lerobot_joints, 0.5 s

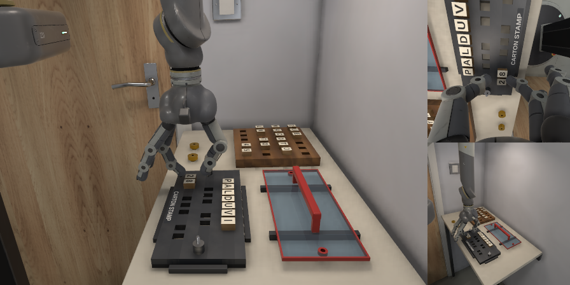R joints -6 44 -2 137 -44 -2 -118, 389 23 65, 0 0 -100, -98 20 0, 30, tips 0 -28 176, 30 101 173, 0 26 178, -30 102 173. Torso joints 950. Camera 347 -590 354, 13 92 -36, 99 -16 -4
{"j1.pos": -6.1, "j2.pos": 44.3, "j3.pos": -2.0, "j4.pos": 136.9, "j5.pos": -44.5, "j6.pos": -2.1, "j7.pos": -118.2, "grip.pos": 20, "thumb_x.pos": 0.0, "thumb_y.pos": -27.9, "thumb_z.pos": 175.7, "index_x.pos": 30.3, "index_y.pos": 101.2, "index_z.pos": 173.0, "middle_x.pos": 0.0, "middle_y.pos": 25.7, "middle_z.pos": 178.1, "ring_x.pos": -30.3, "ring_y.pos": 101.8, "ring_z.pos": 172.7, "t1.pos": 950.1}

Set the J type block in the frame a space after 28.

{"j1.pos": 6.4, "j2.pos": 45.0, "j3.pos": 16.7, "j4.pos": 120.6, "j5.pos": -43.3, "j6.pos": 22.5, "j7.pos": -132.6, "grip.pos": 24, "thumb_x.pos": 0.0, "thumb_y.pos": -30.7, "thumb_z.pos": 175.7, "index_x.pos": 30.3, "index_y.pos": 123.7, "index_z.pos": 157.7, "middle_x.pos": 0.0, "middle_y.pos": 28.4, "middle_z.pos": 178.1, "ring_x.pos": -30.3, "ring_y.pos": 124.1, "ring_z.pos": 157.9, "t1.pos": 949.3}
